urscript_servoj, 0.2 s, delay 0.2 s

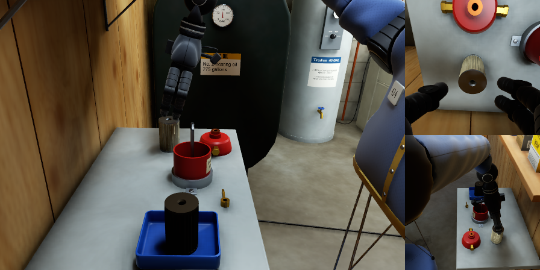R joints 134 36 -119 129 -66 11 85, 650 -142 129, 26 2 -97, -8 100 0, 72, tips 0 -49 177, 15 47 178, -15 46 178. Torso joints 460. Camera 511 631 389, 7 -91 -41, -100 -9 2
servoj([2.3370, 0.6230, -2.0754, 2.2454, -1.1516, 0.1969, 1.4847])
rq_move(134)
set_thumb([0.000, -0.049, 0.177])
set_index([0.015, 0.047, 0.178])
set_middle([-0.015, 0.046, 0.178])
set_torso([0.460])

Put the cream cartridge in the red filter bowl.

servoj([2.3156, 0.6198, -2.0801, 2.2518, -1.1475, 0.1694, 1.4920])
rq_move(133)
set_middle([-0.015, 0.047, 0.178])
